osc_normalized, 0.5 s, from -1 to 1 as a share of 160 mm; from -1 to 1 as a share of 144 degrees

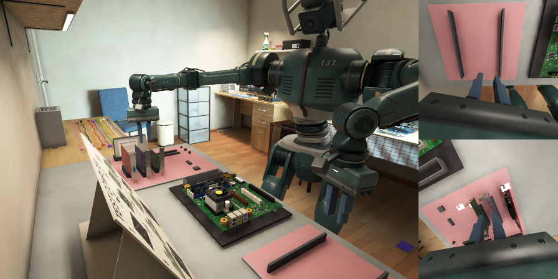R 505 -441 161, -1 0 -100, 89 -46 -1, 17. L 476 229 130, -1 1 -100, -52 -85 0, 24. Base. Camera 1000 319 443, -71 -63 -31, -66 75 1

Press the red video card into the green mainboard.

[0.031, -0.185, -0.100, 0.000, 0.000, 0.056, 0.68, 0.000, 0.000, 0.000, 0.000, 0.000, 0.000, 0.57, 0.000, 0.000, 0.000]
